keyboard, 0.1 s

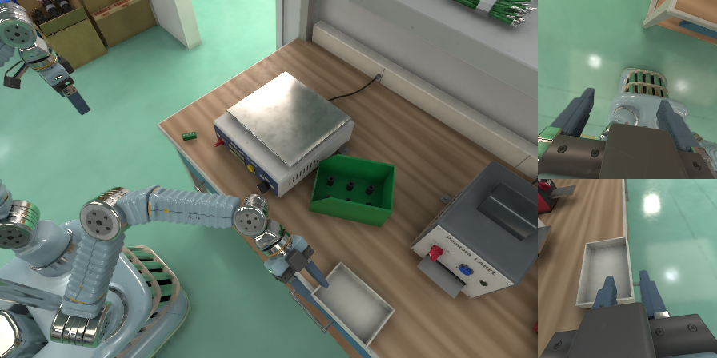R 83 721 134, 61 54 -58, -69 0 -72, 36. L -565 620 629, 0 100 0, 74 0 -68, 94. Camera 806, -3 86 50, 100 3 0

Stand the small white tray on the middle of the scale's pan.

R> f1 s2
